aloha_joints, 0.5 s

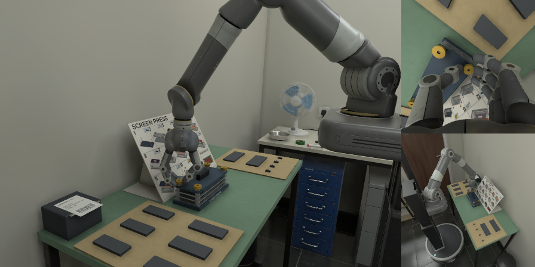R joints -41 48 -25 103 26 39 -47, 575 203 96, 4 2 -100, 86 52 5, 21, tips 0 -21 176, 30 19 177, 0 23 178, -30 19 178. Torso joints 877. Base. Camera 89 968 481, 46 -85 -24, -88 -48 2
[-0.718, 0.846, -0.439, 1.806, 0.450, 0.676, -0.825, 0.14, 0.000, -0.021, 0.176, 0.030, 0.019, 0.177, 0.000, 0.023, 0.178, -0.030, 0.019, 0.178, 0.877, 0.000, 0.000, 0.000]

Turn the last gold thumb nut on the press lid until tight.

[-0.807, 0.882, -0.544, 1.800, 0.543, 0.722, -0.533, 0.02, 0.000, -0.002, 0.167, 0.030, 0.011, 0.174, 0.000, 0.009, 0.174, -0.030, 0.010, 0.175, 0.877, 0.000, 0.000, 0.000]
